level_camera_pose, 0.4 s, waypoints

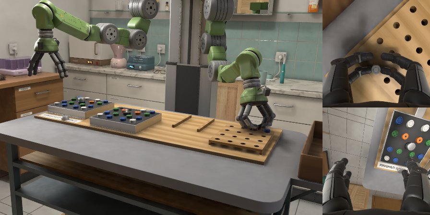R -473 219 1420, 0 100 0, 97 0 -23, 126, tips 18 -74 147, 18 74 147, -18 74 147, -18 -74 147. L 348 354 1133, 12 93 -36, -95 0 -31, 14, tips 18 16 130, 18 -14 130, -18 -17 130, -18 17 130. Base. Camera 390, 1 24 97, 100 -3 0
R382555605500600500597500477126t500500500i500500500m500500500r500500500 L587589533512593464405500469014t500500500i500500500m500500500r500500500 B500500500

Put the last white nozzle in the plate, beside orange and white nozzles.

L584573534512593464405500469005t500497498i500505496m500509496r500491496
